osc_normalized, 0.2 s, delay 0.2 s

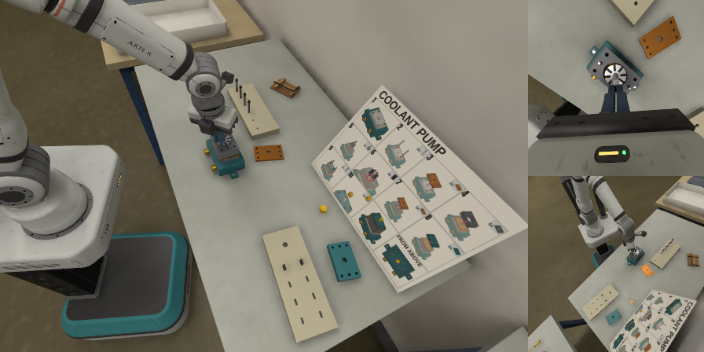R 474 155 118, 7 13 -99, 91 -41 1, 3. Base. Camera 526 -362 693, 9 56 -83, 100 -8 5

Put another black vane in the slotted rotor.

[0.000, 0.003, -0.005, -0.019, 0.008, 0.011, 1.00, 0.000, 0.000, 0.000]
